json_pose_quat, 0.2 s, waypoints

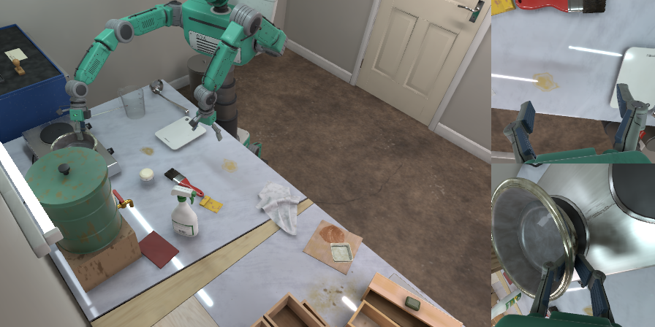R 784 -300 136, 41 21 -89, -81 -37 -45, 6. L 508 196 167, 0 0 -100, 0 -100 0, 116. Base. Camera 1589 906 1330, -63 -29 -72, -47 88 5
{"right": {"position": [0.784, -0.300, 0.136], "rotation": [0.202, -0.820, 0.523, -0.118], "gripper": 0.006}, "left": {"position": [0.508, 0.196, 0.167], "rotation": [0.001, -1.000, 0.000, 0.001], "gripper": 0.116}, "base": [0.000, 0.000, 0.000]}

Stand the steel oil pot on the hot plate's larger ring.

{"right": {"position": [0.785, -0.300, 0.134], "rotation": [0.208, -0.819, 0.521, -0.123], "gripper": 0.000}, "left": {"position": [0.507, 0.196, 0.167]}, "base": [0.001, 0.000, 0.001]}
